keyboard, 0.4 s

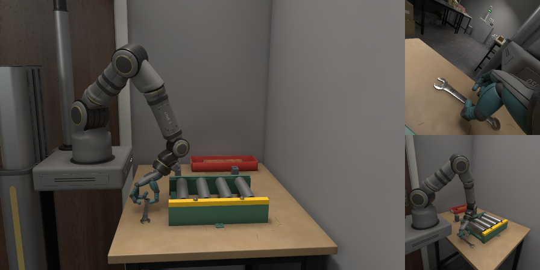R -180 440 979, 2 97 -25, -99 -2 -13, 14, tips 14 21 91, 14 58 91, 6 37 62. Base. Camera 465, 0 21 98, 100 -1 0

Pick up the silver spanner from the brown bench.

> a1 f9 x1
